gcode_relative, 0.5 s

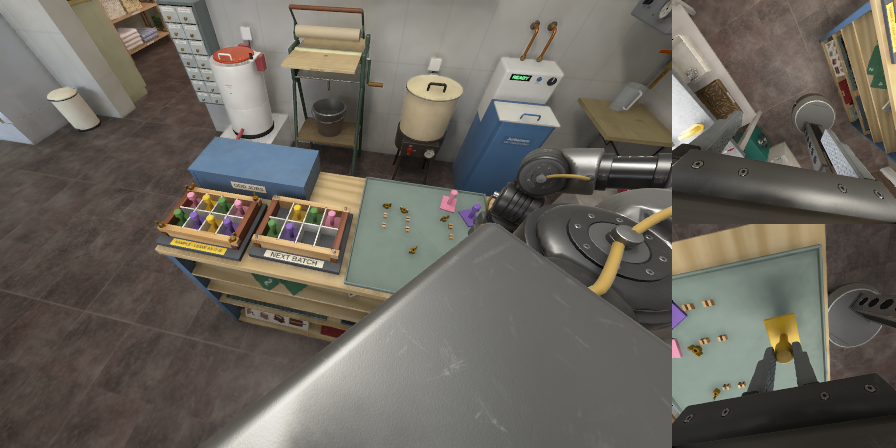R 171 -553 1005, 0 0 -100, -70 71 0, 24. L 414 481 1359, 0 0 -100, 0 -100 0, 110. Base. Head -36 53. Camera 110 -44 1606, 49 -36 -80, -59 -81 0

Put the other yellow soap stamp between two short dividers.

T1 G91 G1 X112.3 Y57.3 Z-0.1 A0.3 B0.1 C22.5 S17.9
